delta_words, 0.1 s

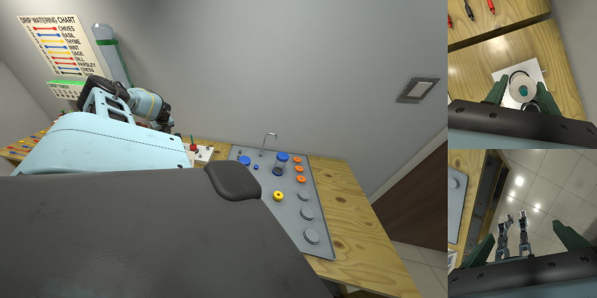R 292 260 -139, 0 100 0, 41 0 -91, 110. L -351 493 726, -25 94 25, 72 0 69, 52. Base. Head 66 39. Camera 608, 0 63 77, 100 0 0

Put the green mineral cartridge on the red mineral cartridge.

R right 0 L left 1 up 30 tipaway 0 B500500500
